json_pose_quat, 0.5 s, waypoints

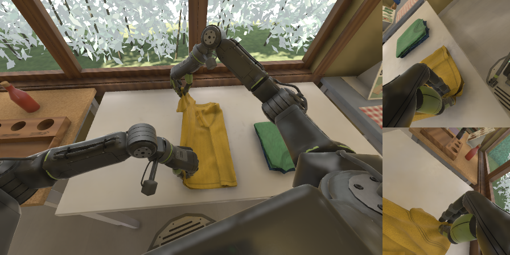R 561 -156 149, 0 2 -100, 28 96 2, 0, tips 15 37 124, 21 52 126, 3 51 125, -13 47 122, -28 49 109. L 277 -70 44, 1 6 -100, 25 97 7, 0, tips 14 -37 125, 19 -53 126, 4 -52 126, -13 -47 122, -28 -49 109. Base. Head -20 52. Camera 94 -27 546, 58 -21 -79, -34 -94 0
{"right": {"position": [0.561, -0.156, 0.149], "rotation": [0.003, -0.144, -0.990, -0.012], "gripper": 0.000, "thumb": [0.015, 0.037, 0.124], "index": [0.021, 0.052, 0.126], "middle": [0.003, 0.051, 0.125], "ring": [-0.013, 0.047, 0.122], "little": [-0.028, 0.049, 0.109]}, "left": {"position": [0.277, -0.070, 0.044], "rotation": [0.002, 0.125, 0.992, 0.033], "gripper": 0.000, "thumb": [0.014, -0.037, 0.125], "index": [0.019, -0.053, 0.126], "middle": [0.004, -0.052, 0.126], "ring": [-0.013, -0.047, 0.122], "little": [-0.028, -0.049, 0.109]}, "base": [0.000, 0.000, 0.000], "head": [-0.348, 0.909]}

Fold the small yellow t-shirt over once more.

{"right": {"position": [0.565, -0.138, 0.133], "rotation": [-0.002, -0.133, -0.990, -0.035], "thumb": [0.018, 0.058, 0.116], "index": [0.020, 0.040, 0.121], "middle": [0.004, 0.045, 0.122], "ring": [-0.013, 0.048, 0.122], "little": [-0.028, 0.050, 0.109]}, "left": {"position": [0.280, -0.064, 0.037], "rotation": [0.003, 0.116, 0.993, 0.023], "thumb": [0.017, -0.061, 0.116], "index": [0.019, -0.037, 0.120], "middle": [0.004, -0.045, 0.123]}}
